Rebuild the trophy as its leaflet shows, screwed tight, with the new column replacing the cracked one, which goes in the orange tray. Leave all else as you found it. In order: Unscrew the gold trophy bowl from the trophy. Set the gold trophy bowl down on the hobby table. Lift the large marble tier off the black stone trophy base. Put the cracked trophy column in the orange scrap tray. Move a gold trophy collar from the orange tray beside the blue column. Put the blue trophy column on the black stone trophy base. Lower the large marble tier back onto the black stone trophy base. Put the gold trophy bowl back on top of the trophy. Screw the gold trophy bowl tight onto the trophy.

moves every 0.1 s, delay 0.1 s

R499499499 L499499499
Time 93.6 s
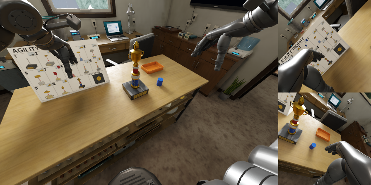C545 R565540335500600500469500595096t515488623i521606624m504606625r487607622l472604602e623541279 L430555337500600500532500405096t515512623i521394624m504394625r487393622l472396602e388541262

B500497502
B501491507
B501481515
B502472522
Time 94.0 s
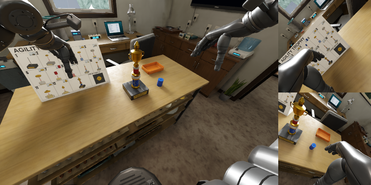C545 R566539335500600500469500595096t515488623i521606624m504606625r487607622l472604602e624541278 L430556337500600500532500405096t515512623i521394624m504394625r487393622l472396602e388541263

R504500500 B503463529
B504455534
B504448540
L501499499 B505442545
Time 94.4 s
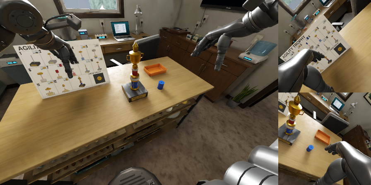C545 R566539335500600500469500595096t515488623i521606624m504606625r487607622l472604602e624541279 L430555337500600500532500405096t515512623i521394624m504394625r487393622l472396602e389541262

B506439548
B507436550
B507436550
B506436550
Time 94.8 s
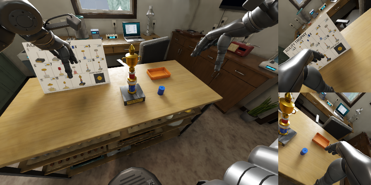C545 R565540335500600500469500595096t515488623i521606624m504606625r487607622l472604602e623541279 L430555337500600500532500405096t515512623i521394624m504394625r487393622l472396602e388541262

B506437548
B505441545
B505445542
B504453537
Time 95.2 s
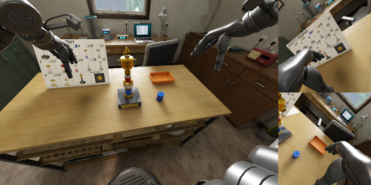C545 R565540335500600500469500595096t515488623i521606624m504606625r487607622l472604602e623541279 L430555337500600500532500405096t515512623i521394624m504394625r487393622l472396602e387541262

B504459532
B503468526
B502477518
B501487510
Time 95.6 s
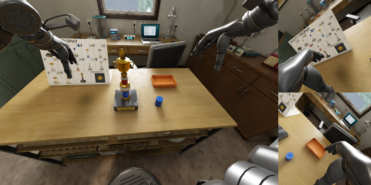C546 R565540335500600500469500595096t515488623i521606624m504606625r487607622l472604602e622540279 L429555337500600500532500405096t515512623i521394624m504394625r487393622l472396602e387541261

hold
hold
hold
hold
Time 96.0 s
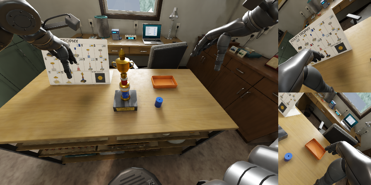C545 R565539335500600500469500595096t515488623i521606624m504606625r487607622l472604602e624541279 L430555337500600500532500405096t515512623i521394624m504394625r487393622l472396602e388541262

hold
hold
hold
R498498498
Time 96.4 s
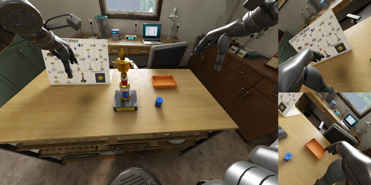C545 R566540335500600500469500595096t515488623i521606624m504606625r487607622l472604602e623541279 L430555337500600500532500405096t515512623i521394624m504394625r487393622l472396602e388541262

hold
hold
hold
R485495500500498500500t500504501i500496501m500496500r500496500l500497502 L504499500501501495500t500496501i500504501m500504500r500505500l500503502
